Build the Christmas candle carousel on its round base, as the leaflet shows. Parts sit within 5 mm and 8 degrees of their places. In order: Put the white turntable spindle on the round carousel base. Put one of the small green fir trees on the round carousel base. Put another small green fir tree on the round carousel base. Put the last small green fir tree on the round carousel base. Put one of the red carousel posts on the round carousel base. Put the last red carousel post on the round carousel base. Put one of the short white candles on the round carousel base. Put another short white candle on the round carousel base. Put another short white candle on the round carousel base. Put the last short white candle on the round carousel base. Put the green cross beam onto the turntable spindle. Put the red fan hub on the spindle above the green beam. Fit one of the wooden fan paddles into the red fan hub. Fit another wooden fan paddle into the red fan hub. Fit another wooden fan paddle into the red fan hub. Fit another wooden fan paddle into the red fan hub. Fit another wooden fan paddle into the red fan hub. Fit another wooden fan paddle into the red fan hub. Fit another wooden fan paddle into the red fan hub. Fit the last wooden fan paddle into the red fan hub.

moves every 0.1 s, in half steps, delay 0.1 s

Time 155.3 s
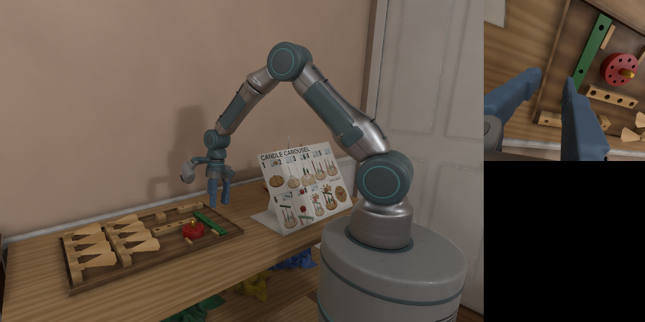C514 R470607500492599493423490438041e535479467

R464510443499508504500
R480506465
R493502486499502502500
hold
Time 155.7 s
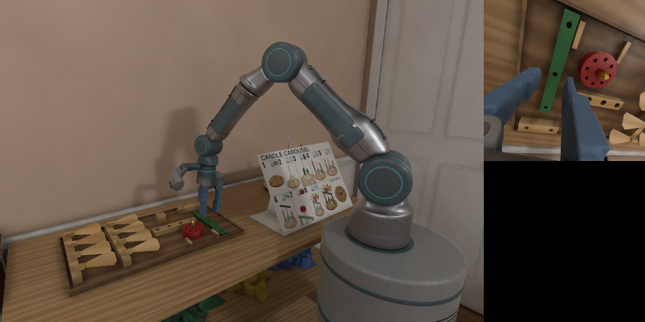C514 R465609492491599493420488441041e532480463

hold
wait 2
R504496500
R506496502
hold
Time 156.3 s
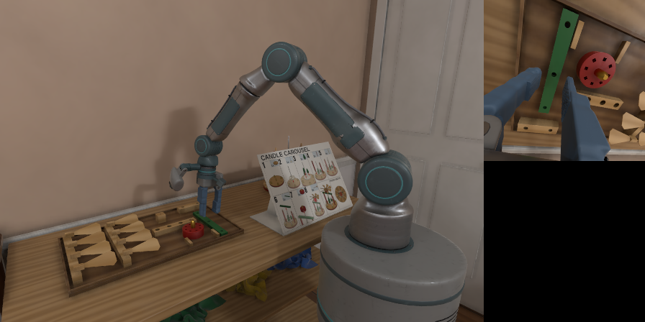C514 R465609492490599493420488441041e532480463

hold
R503498499
hold
R503500499
R504520498
R504542498
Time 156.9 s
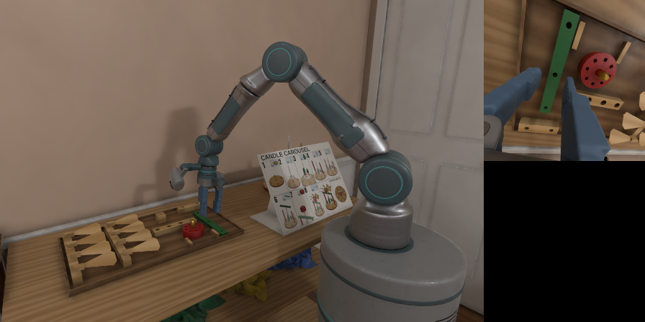C514 R465609492490599493420488441041e531480463

R506550499
R504540500502500501500
R504522500
hold
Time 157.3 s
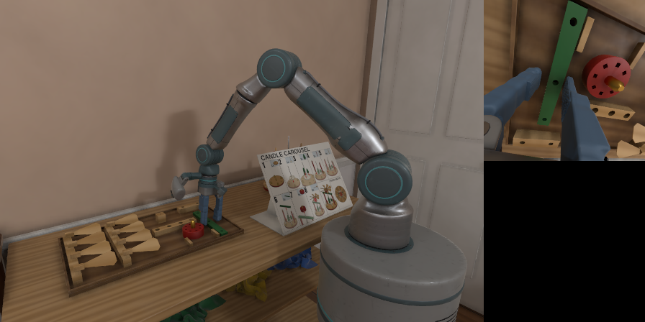C514 R466619492490599494420488441041e528484465

hold
R503504499
R503506499
hold
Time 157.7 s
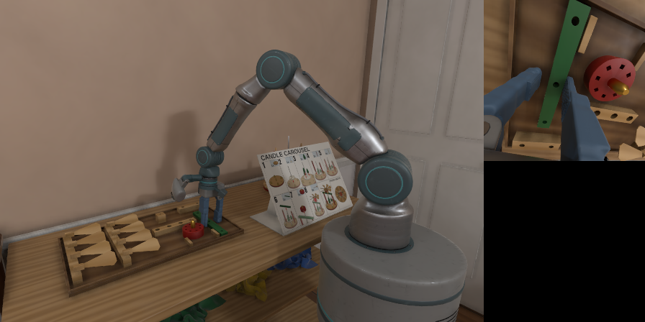C514 R466619493491599494420489441040e528485465

R504506498
hold
hold
R504502498
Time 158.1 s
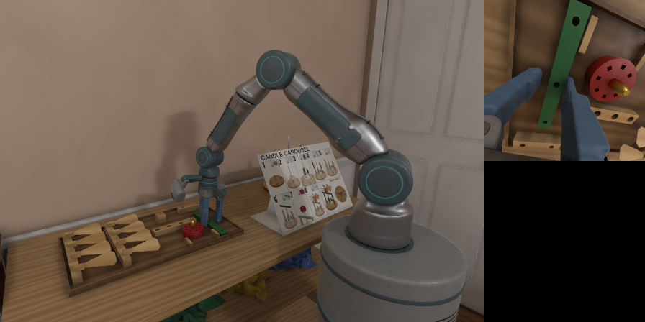C514 R466619493491599495420490441040e528485465

R504500498
R504498498
hold
hold
R503500499
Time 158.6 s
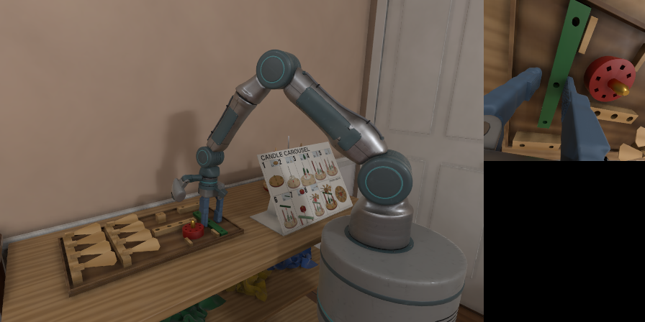C514 R466619492490599494420489441040e528484465

hold
R503500499500500500460
hold
hold
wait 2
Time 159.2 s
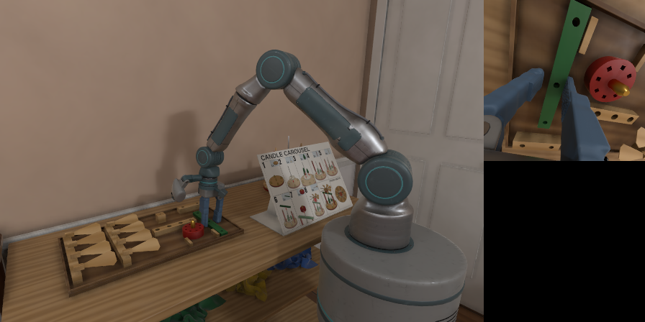C514 R466619492491599494420489441026e528485465

hold
R503490499
R503476499
R500456500
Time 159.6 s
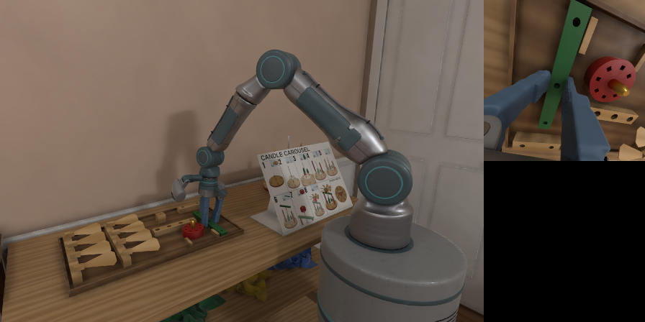C514 R466618492491599494420489441025e529484465

R500438500
R501434498
R503442499
R503462499
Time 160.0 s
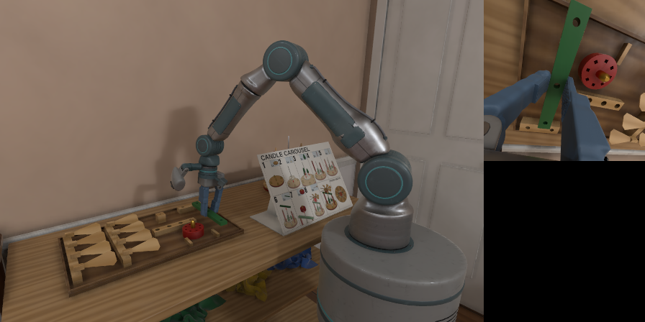C514 R466606492490599494420489441025e534478462

R502480501
hold
hold
hold
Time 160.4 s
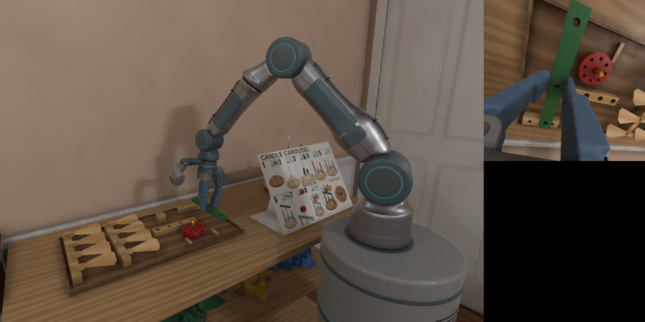C514 R466604493491599494420489441025e534477462

R517488518500492500500
R532476542500484500500
R551464568499476502500
R560458578500470500500
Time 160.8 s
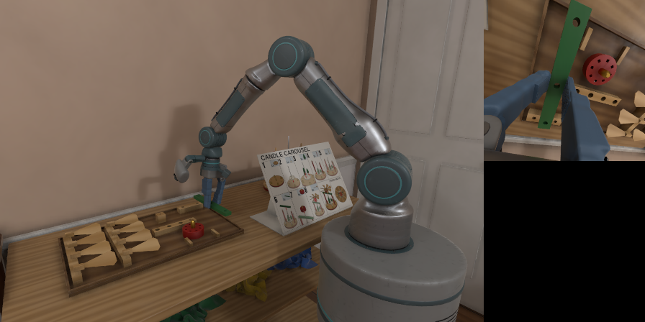C514 R471601500491599493426488433025e538475465

R567456583500466500500
R568456583501466498500
R570454583501466499500
R571454582501466499500
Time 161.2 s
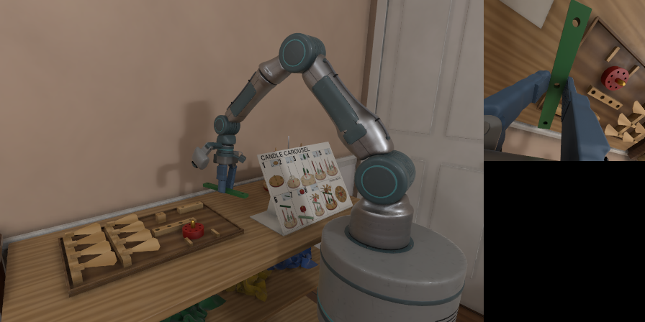C514 R485592517492599491444488418025e547473471

R572454578502464499500
R574454578502464499500
R575454576501464497500
R576454578501466497500
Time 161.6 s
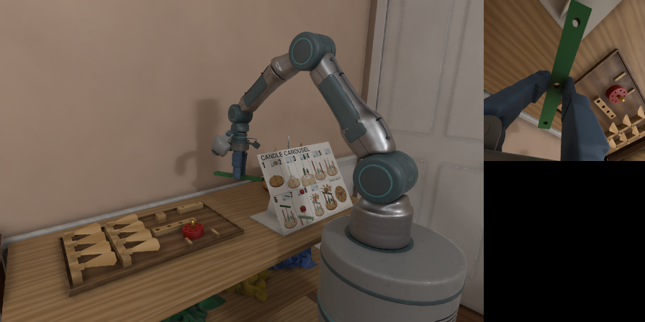C514 R499583532495599490467489406025e555471476

R579456574501466497500
R580456573502464499500
R580454570502464499500
R582454569502464500500
